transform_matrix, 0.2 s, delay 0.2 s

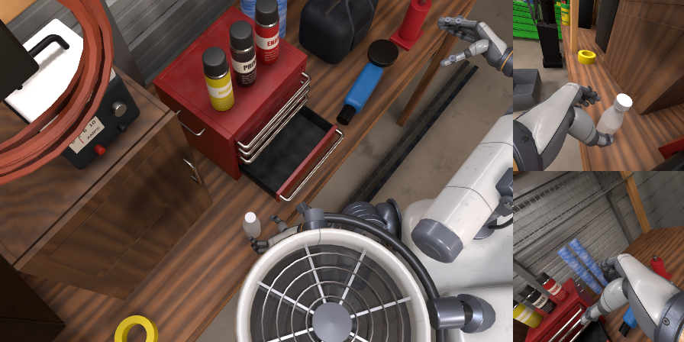R 508 -99 534, 19 93 -31, 98 -17 8, 96, tips 15 -12 123, 21 106 124, 4 106 125, -13 107 122, -28 104 102. L 178 385 130, 55 50 -67, 68 -73 1, 74, tips 15 -2 124, 21 -90 125, 4 -92 125, -12 -93 122, -27 -88 110. Camera -136 392 1432, 36 0 -93, -9 -100 -3
right matrix: -0.026 0.982 0.186 0.508 0.323 -0.167 0.931 -0.099 0.946 0.084 -0.313 0.534; gripper: 0.096; thumb: 0.015 -0.012 0.123; index: 0.021 0.106 0.124; middle: 0.004 0.106 0.125; ring: -0.013 0.107 0.122; little: -0.028 0.104 0.102
left matrix: 0.484 0.683 0.547 0.178 0.460 -0.730 0.505 0.385 0.745 0.008 -0.668 0.130; gripper: 0.074; thumb: 0.015 -0.002 0.124; index: 0.021 -0.090 0.125; middle: 0.004 -0.092 0.125; ring: -0.012 -0.093 0.122; little: -0.027 -0.088 0.110

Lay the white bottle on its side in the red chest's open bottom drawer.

left matrix: 0.484 0.683 0.547 0.203 0.461 -0.730 0.504 0.410 0.744 0.008 -0.668 0.093; gripper: 0.058; thumb: 0.015 -0.010 0.124; index: 0.021 -0.080 0.125; middle: 0.004 -0.083 0.125; ring: -0.012 -0.084 0.122; little: -0.028 -0.086 0.109
